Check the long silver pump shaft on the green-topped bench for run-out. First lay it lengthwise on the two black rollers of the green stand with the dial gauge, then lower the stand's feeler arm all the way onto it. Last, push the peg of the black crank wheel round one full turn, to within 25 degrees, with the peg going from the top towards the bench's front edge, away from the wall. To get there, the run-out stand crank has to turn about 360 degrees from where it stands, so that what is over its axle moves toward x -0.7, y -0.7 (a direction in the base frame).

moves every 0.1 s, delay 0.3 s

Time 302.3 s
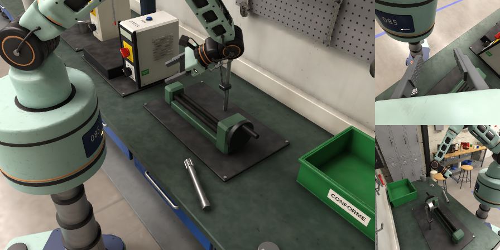C539 R481650494419557512491467594060e476543461

R508528479502478490500
R508528479502478490495
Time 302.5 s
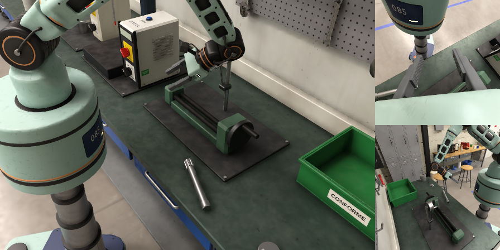C539 R483655490421561503477467592056e477545462

R509529479502478490500
R510528479502478490500
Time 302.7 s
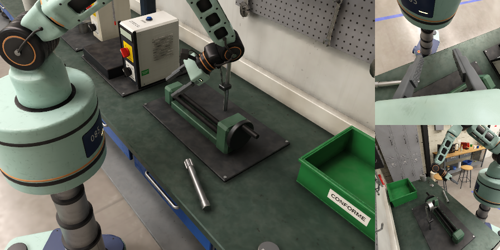C539 R484659487424565495467467588056e478545463

R510528480501478491500
R510528480501478490496
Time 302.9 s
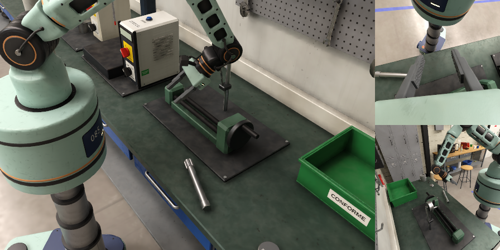C539 R486665483430570485451469581051e479547465

R510528480502478490500
R510528481502478490500
